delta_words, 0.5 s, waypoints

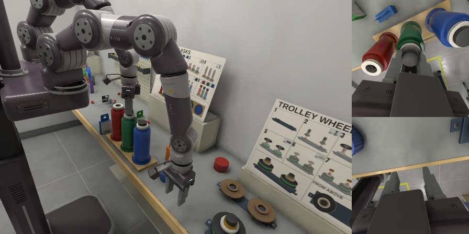R 52 518 444, -1 100 0, 67 1 -74, 50. L -166 380 762, 0 100 0, 14 0 -99, 34. Base. Camera 598, 5 46 89, 99 -10 0

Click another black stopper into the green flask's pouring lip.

R right 0 L left 1 down 16 close 9 B500500500
